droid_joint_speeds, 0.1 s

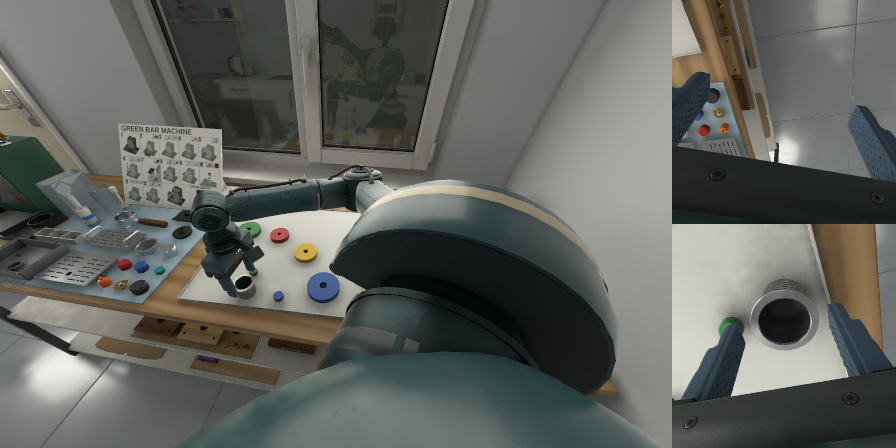R joints 61 52 -69 106 72 -93 34, 439 -246 61, 0 -1 -100, -28 96 -1, 67. L joints 121 13 -99 73 -60 97 -121, 480 31 352, 0 0 -100, 0 100 0, 110. Torso joints 321. Base. Head -60 40. Camera 72 -74 518, 38 -66 -64, -87 -50 0

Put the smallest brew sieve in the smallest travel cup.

[-0.01, -0.01, -0.01, 0.00, -0.01, 0.01, 0.01, 0.39, 0.00, 0.00, 0.00, 0.00, 0.00, 0.00, 0.00, 0.00, 0.000, 0.000, 0.000, 0.00, 0.00, 0.00]
